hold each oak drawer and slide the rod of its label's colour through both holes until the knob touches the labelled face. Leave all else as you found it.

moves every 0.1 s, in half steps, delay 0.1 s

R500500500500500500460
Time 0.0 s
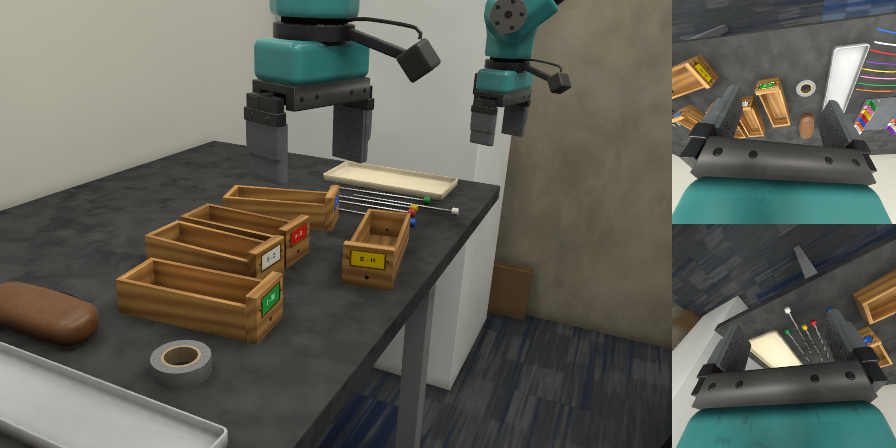C522 R569559498500600500432500427094 L494540384500600500432500427094

R498502501500500500460 L498502501
R497504505500498500460 L497506505501498502488
R488514517500494500460 L490520513502492503500
R477524532500488500460 L483538521504488505500
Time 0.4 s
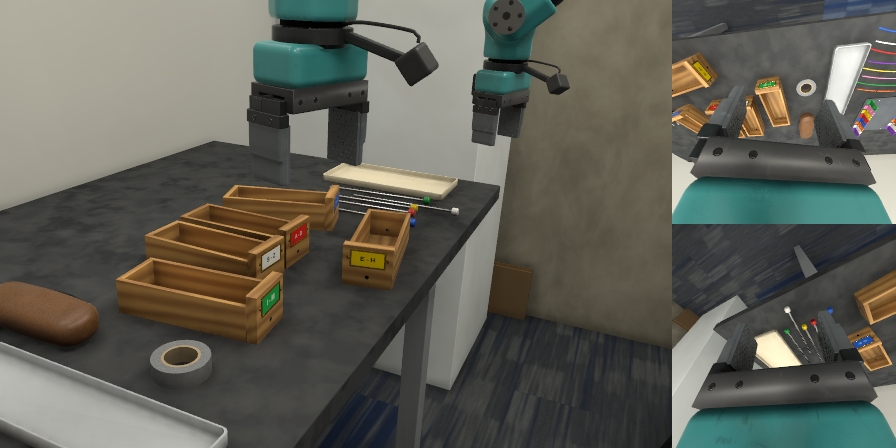C522 R568560499500600500433500426071 L494541385500600500433500426082

R464538544500484500460 L474556531505482506500
R457544555500480500462 L467568539509478508500
R453550560500478500500 L462574543507476509500
R452550561500478500500 L462574543507474509500
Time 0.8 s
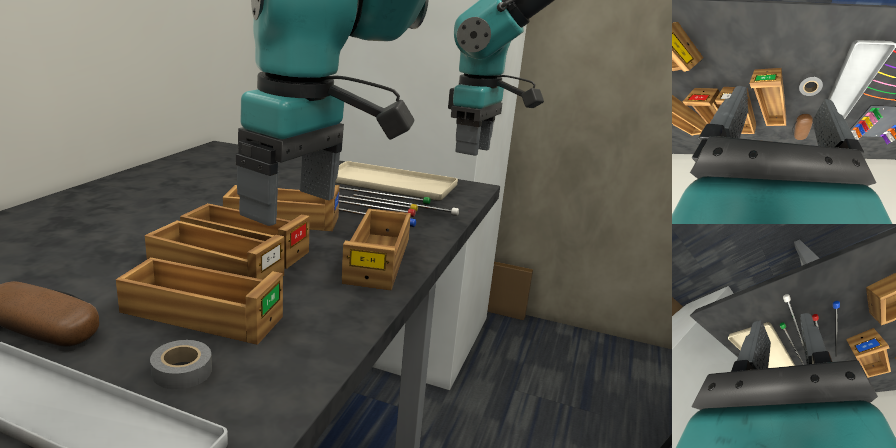C522 R560568509500600499443499418035 L488554392494600504444500417082

R455556556501480502500 L465574543509474511500
R462562548501482502500 L464574541507476512500
R473568534503486500500 L469566538506478511500
R485570520 L474552531505482509500
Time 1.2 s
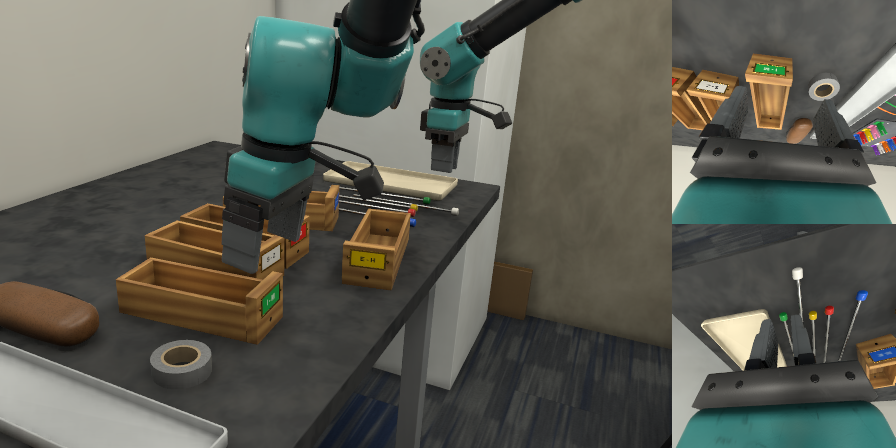C522 R552579520500600499454499411020 L481568400486599507459500409082

R495554507500498500500 L482532519502488506500
R498534501 L490516510502494503500
R500516500
hold
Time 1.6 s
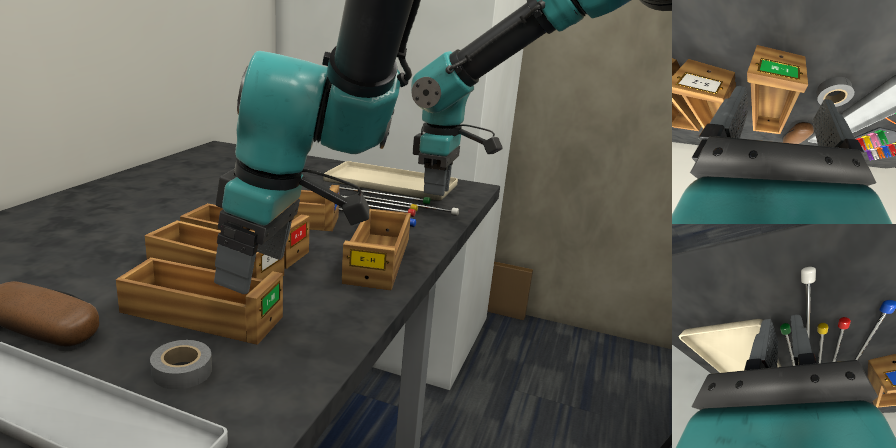C522 R550591522500600499457500410020 L476576405481598507468501405082

L500500500
hold
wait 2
R498504501
R498510501501500502500
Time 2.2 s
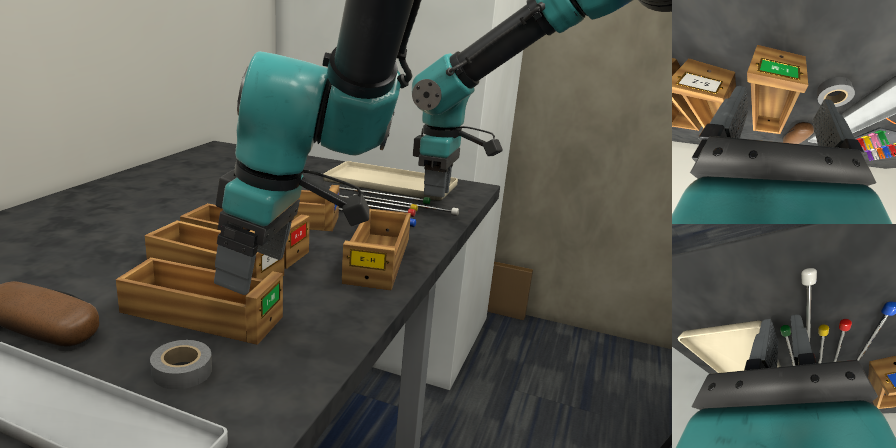C522 R550592522500600500457500410020 L476576405481598508468501405082

R498520501
R498524501
R498522501 L503500500
R500514500500498500480 L506500501
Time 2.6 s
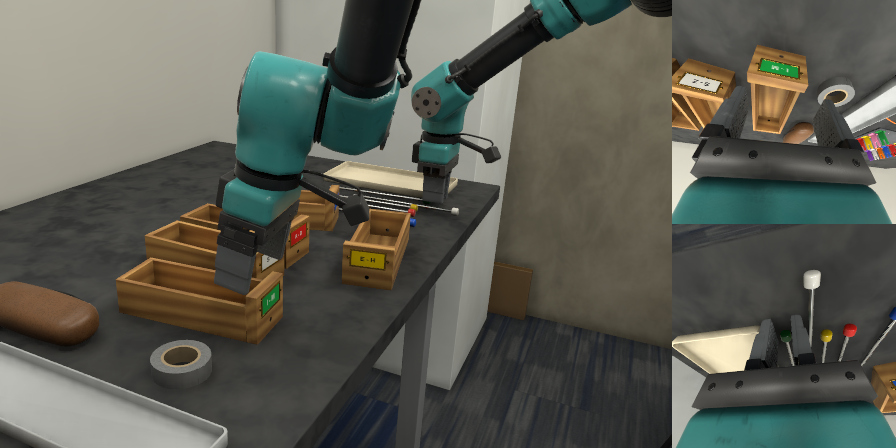C522 R550595523500600500457500410020 L476576405481598508468501405082

L507504502500502500500
R500502500500500500500 L507512502
L504528502
R500500500 L501542502
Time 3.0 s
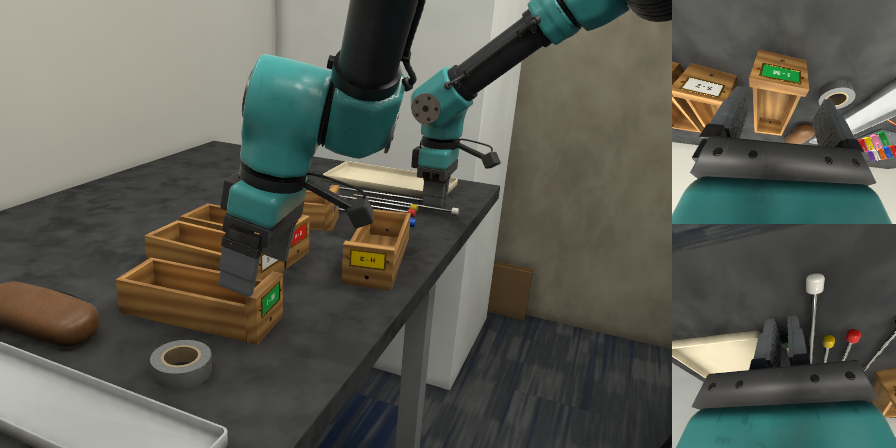C522 R550597523500600500458500409012 L478577405481598508467501405082

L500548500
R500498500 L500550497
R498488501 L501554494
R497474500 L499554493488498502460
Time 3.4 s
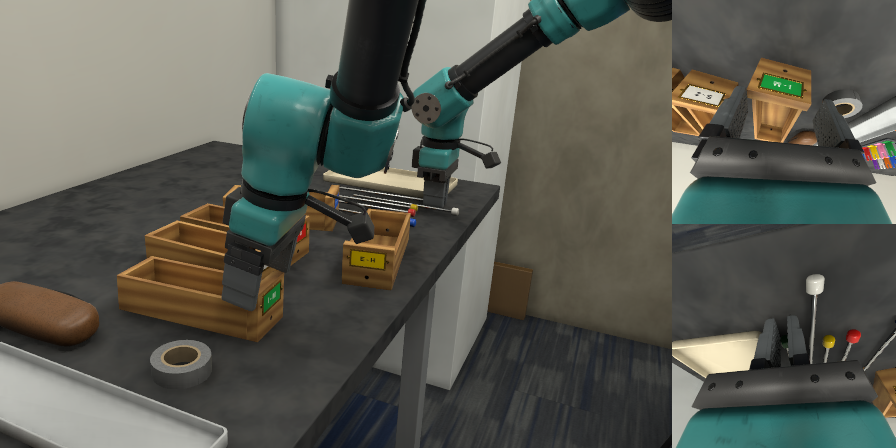C522 R550597523500600500458500409012 L478581406482598512467506406083

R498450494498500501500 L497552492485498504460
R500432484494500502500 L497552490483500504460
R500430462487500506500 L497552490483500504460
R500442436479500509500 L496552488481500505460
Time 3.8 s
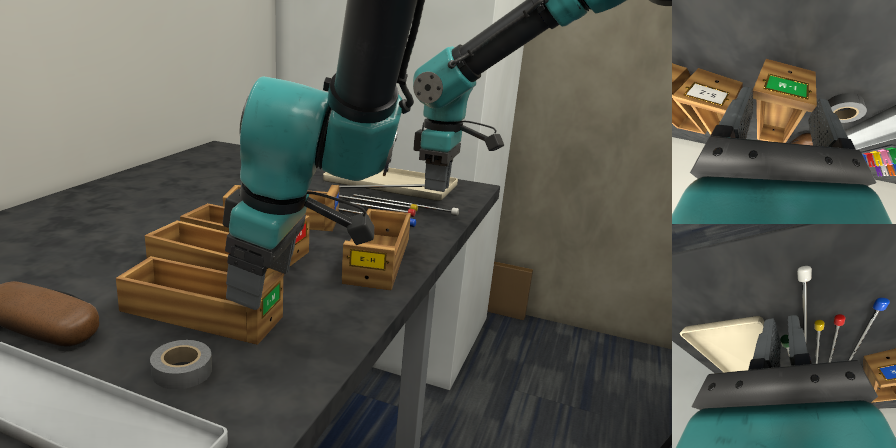C522 R550587521498600499458498409014 L479582407484597515467509406069

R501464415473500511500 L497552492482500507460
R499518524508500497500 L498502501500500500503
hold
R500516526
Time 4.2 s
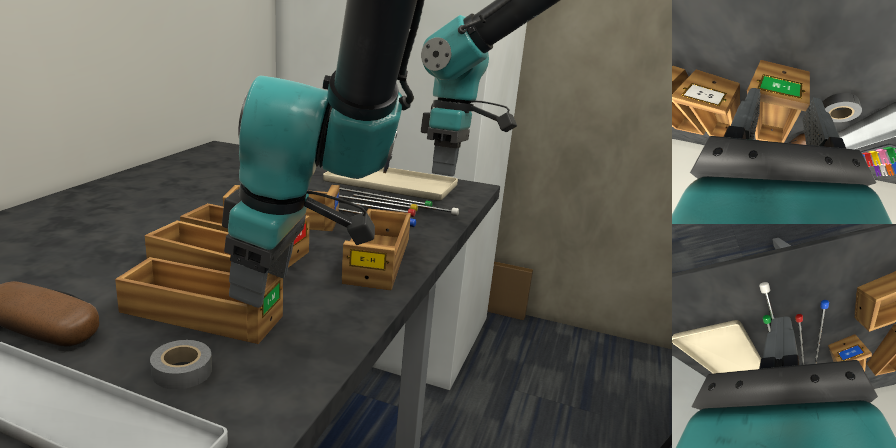C522 R550580514495600492458490410000 L479581406485598517467511406060

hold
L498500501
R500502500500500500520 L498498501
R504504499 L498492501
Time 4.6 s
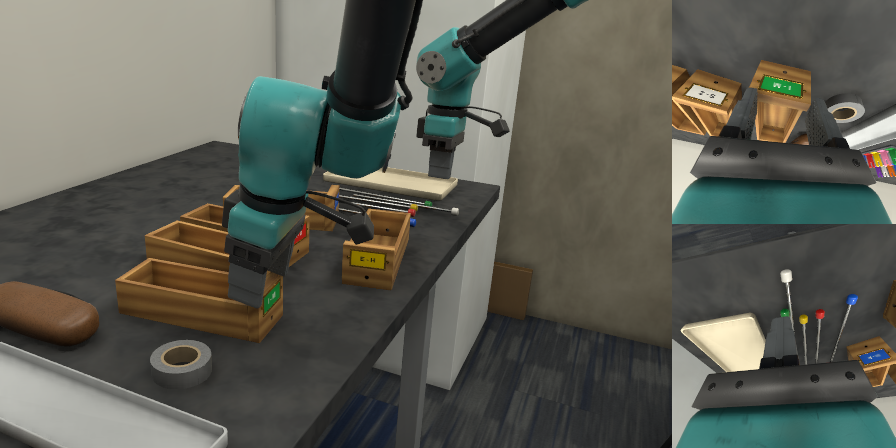C522 R550582517496600495458494410000 L479582406484598515467509406061

R509508495 L500484500500500500514
R520518484503502498500 L500480500
R532528472505504496500 L498482504
R539532469505504496500 L497490518498502501500
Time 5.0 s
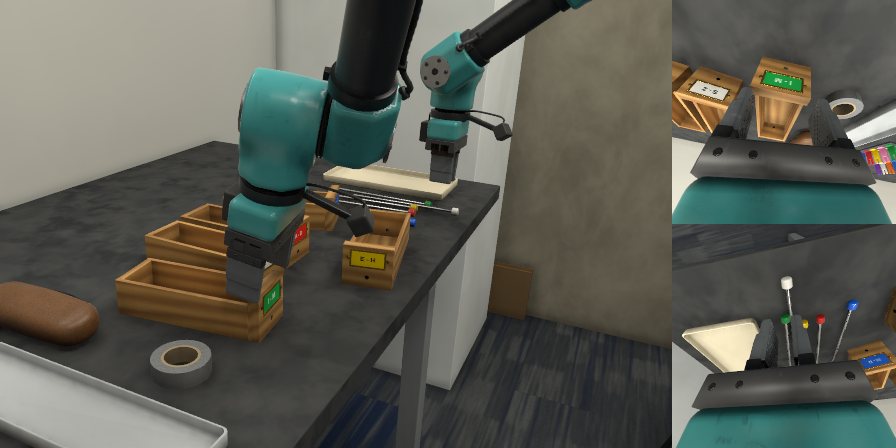C522 R552584515497600495457495410020 L479579406484598515467509406074

R539532469505504496500 L494496538498504504500
R530526476505502496500 L493500559497506505500
R519516485 L490500577494508505500
R508506494 L487500587492510506500
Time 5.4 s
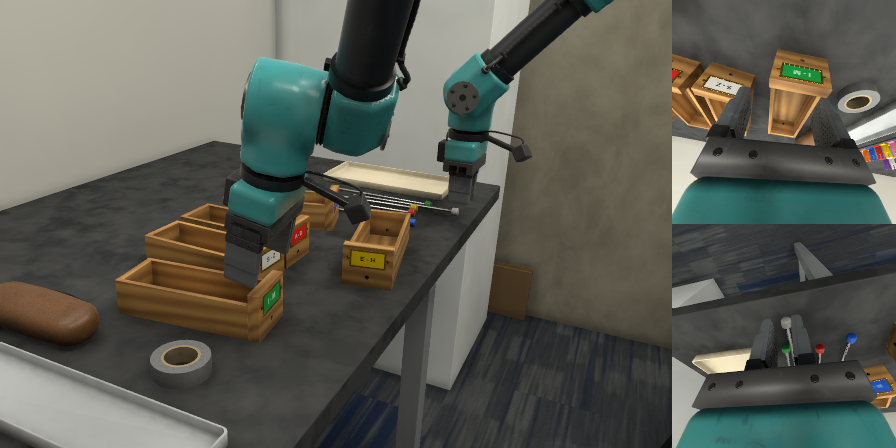C522 R559590509499600499455499411020 L478578412483598514465508407075

R502502499500502500500 L489500586495510507500
R500500500 L490500577495510507500
L490500562497508505500
L495500542498504504500
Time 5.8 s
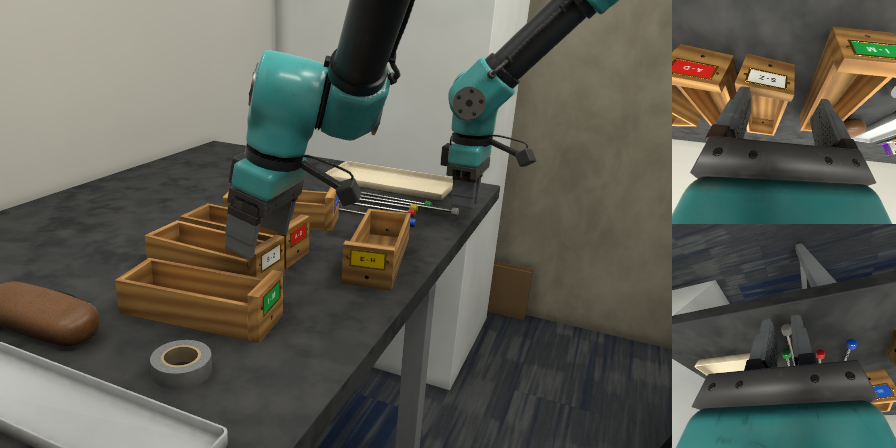C522 R561592508500600500454500411020 L475578432480597511457501410075

L498500520500502503500
L498498507
hold
hold
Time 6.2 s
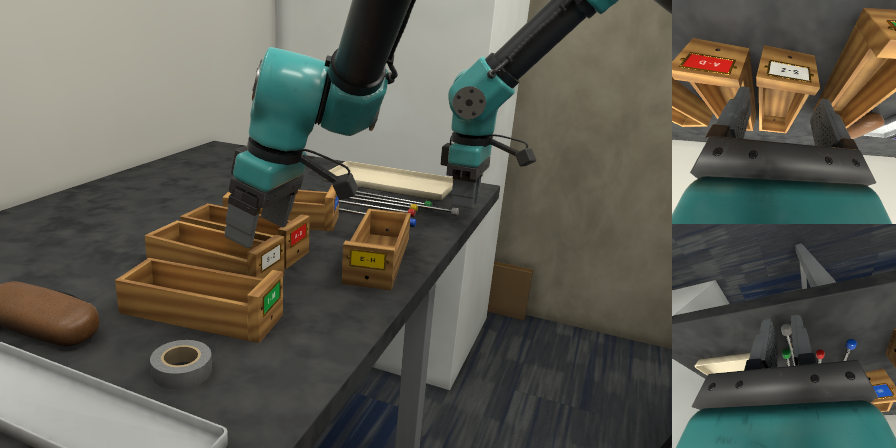C522 R561592508500600499454500411020 L474578438478597510455499411075

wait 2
R500504500
R500510500
R502518499
R500524497 L500502500
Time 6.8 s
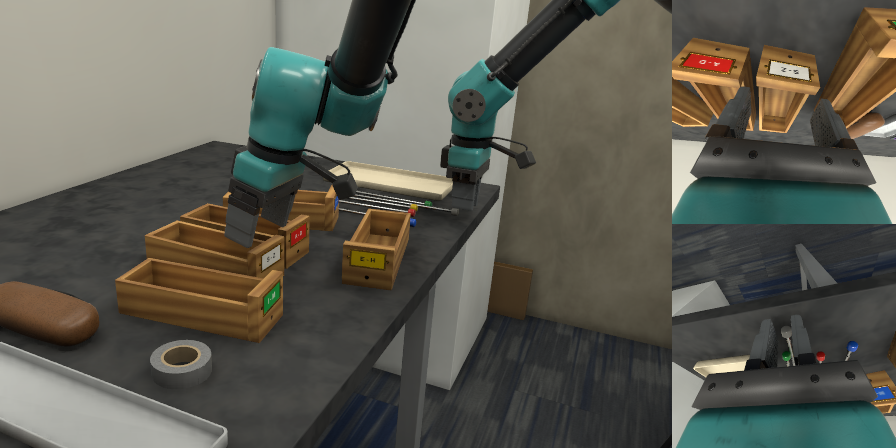C522 R561593508500600499454499411020 L474578438478597510455499411075

R499522498 L500506500
R500516500500498500480 L497512500
L497526500
L499542498500502497500
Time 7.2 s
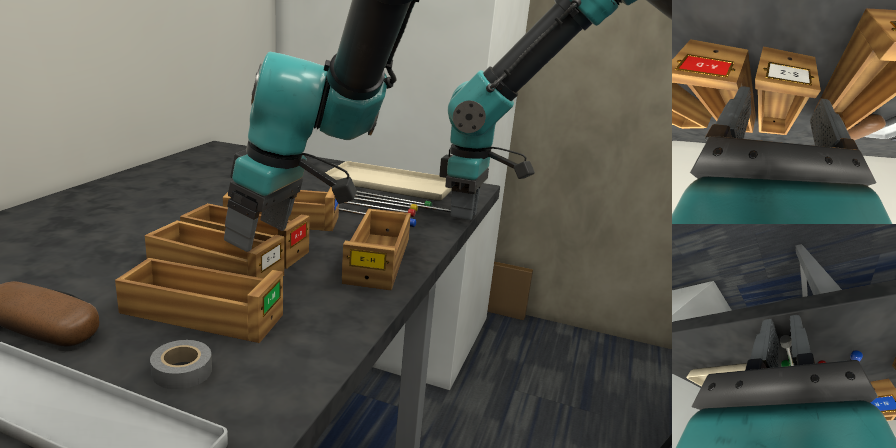C522 R561597508500600499455499411014 L474580438478597510455499411075

L499550498
L497546500500500500500
L500532500
R500498500 L500514500501500502460
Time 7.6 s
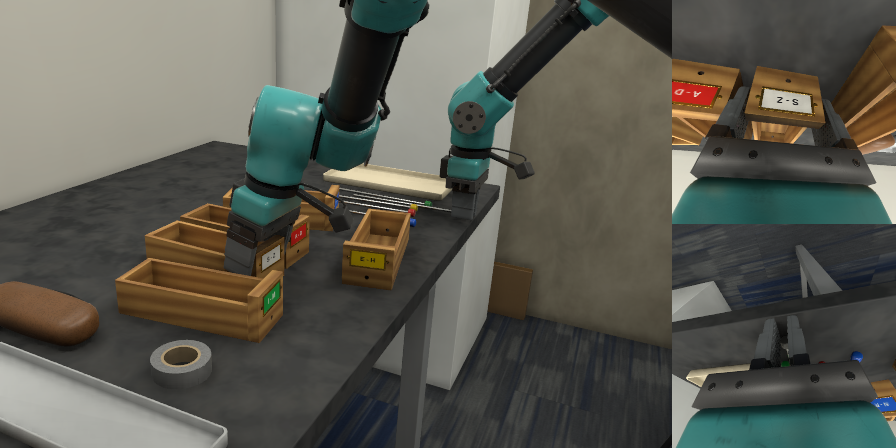C522 R561597508500600499455499411012 L474590438479597510454500411075

R500492500 L500506500500500500460
R500480500 L500502500500500500460
R499458498 L500502500500500500490
R497438490497500502500 L500502500500500500490
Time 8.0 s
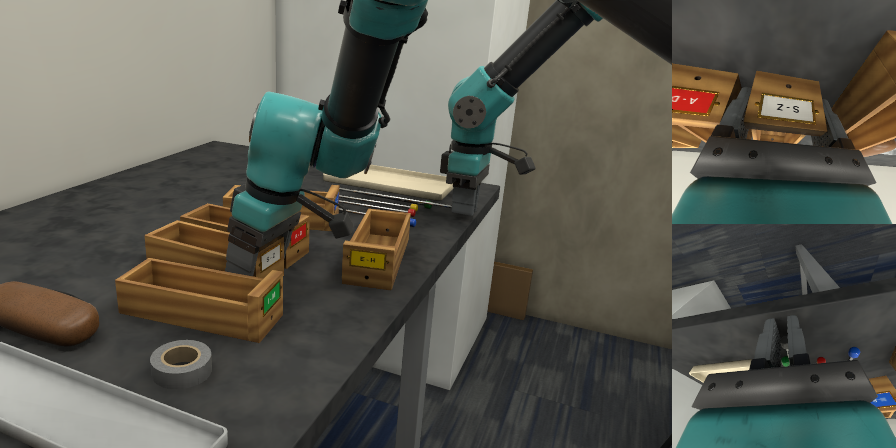C522 R561594508500600499455500411012 L474591438478597511454500411070

R495430471489500506500 L500500500500500500490
R493436449483500508500 L500498500
R491454428476500512500 L500488500
R487476413468500515500 L500474500
